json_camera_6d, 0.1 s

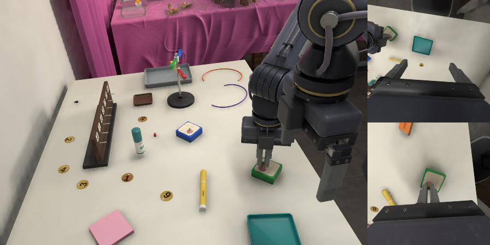R 199 96 766, 8 80 60, 98 6 -21, 6. L 179 57 450, 8 80 59, 14 58 -80, 110. Base. Camera 598, -8 -80 -59
{"right": {"position": [0.199, 0.096, 0.766], "rotation": [0.204, -0.603, 0.771, 0.975, 0.059, -0.212], "gripper": 0.006}, "left": {"position": [0.179, 0.057, 0.450], "rotation": [0.986, -0.152, 0.066, 0.143, 0.580, -0.802], "gripper": 0.110}, "base": [0.000, 0.000, 0.000]}

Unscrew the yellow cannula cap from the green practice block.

{"right": {"position": [0.199, 0.097, 0.766], "rotation": [-0.285, -0.557, 0.780, 0.955, -0.234, 0.182], "gripper": 0.004}, "left": {"position": [0.179, 0.058, 0.450], "rotation": [0.986, -0.151, 0.067, 0.143, 0.580, -0.802], "gripper": 0.110}, "base": [0.000, 0.000, 0.000]}
